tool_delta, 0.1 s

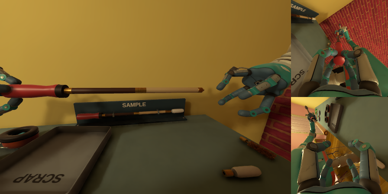R 217 63 234, -87 49 -11, 48 74 -48, 60, tips 0 -37 123, 37 0 123, 0 36 123, -36 0 123. L -274 35 200, 99 -2 15, -6 -96 27, 21, tips 0 15 121, 15 0 121, 0 -20 122, -18 0 122. Base. Camera 1092, 0 24 97, 100 0 0

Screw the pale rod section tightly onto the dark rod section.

R497510499488507482501t500500500i500500499m500500500r500500500 L500501497499500444485t498481488i466491471m493544459r542493460
